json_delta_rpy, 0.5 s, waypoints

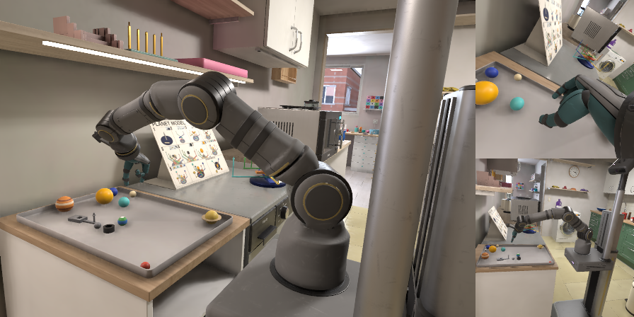R 619 -79 106, 31 -4 -95, -12 -99 1, 26, tips 13 13 105, 12 66 106, 5 36 62. Base. Camera -47 519 348, 46 -87 -18, -88 -48 5

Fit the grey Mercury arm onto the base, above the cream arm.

{"arm": {"position": {"x": 68.2, "y": 131.0, "z": -46.2}, "rotation": {"roll": 0.3, "pitch": -1.7, "yaw": 18.7}, "grip": 0.31, "thumb": {"thumb_x": 0.1, "thumb_y": 0.1, "thumb_z": 0.0}, "index": {"index_x": 0.0, "index_y": 0.2, "index_z": 0.0}, "middle": {"middle_x": 0.5, "middle_y": -0.1, "middle_z": -0.6}}, "base": {"forward": 0.0, "left": 0.2, "turn_left": 0.0}}
